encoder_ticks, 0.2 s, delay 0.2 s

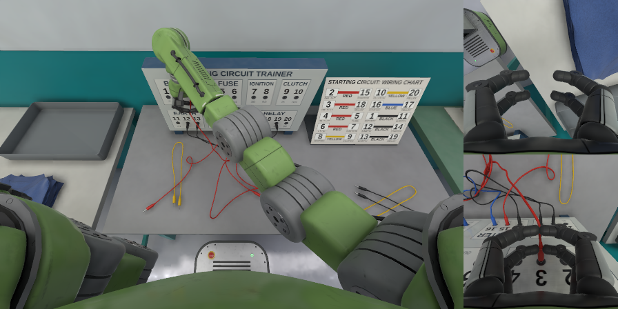R joints -35 55 28 21 41 -124 -13, 605 158 1056, 9 0 -100, -1 100 0, 0, tips 18 -8 131, 18 5 130, -18 10 131, -18 -10 132. L joints 71 3 69 38 128 143 -63, 251 643 976, 7 -4 -100, 45 89 0, 33, tips 19 25 131, 18 -24 131, -18 -24 131, -18 24 131. Torso joints 760. Base. Head 0 60. Camera 98 4 1590, 50 0 -87, 0 -100 0
1649,2678,2368,2283,2511,634,1905,0,18,-8,131,18,5,130,-18,10,131,-18,-10,132,2859,2078,2836,2478,3509,3674,1335,33,19,25,131,18,-24,131,-18,-24,131,-18,24,131,760,0,0,2048,2049,2731

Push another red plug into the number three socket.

1659,2757,2278,2265,2483,683,1869,0,18,10,116,18,-19,109,-18,-20,108,-18,21,107,2856,2082,2831,2477,3509,3672,1340,33,19,25,131,18,-24,131,-18,-24,131,-18,24,131,760,0,0,2048,2049,2730
